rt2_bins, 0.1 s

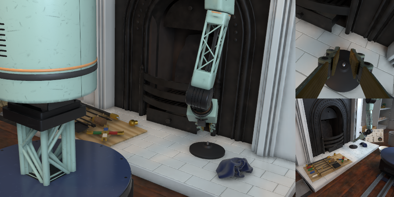R 819 -123 180, 73 21 -65, 32 -95 5, 30. Base. Camera -618 -772 794, 79 54 -30, 57 -82 3

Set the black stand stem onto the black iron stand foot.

0 128 136 129 118 124 143 212 128 128 128
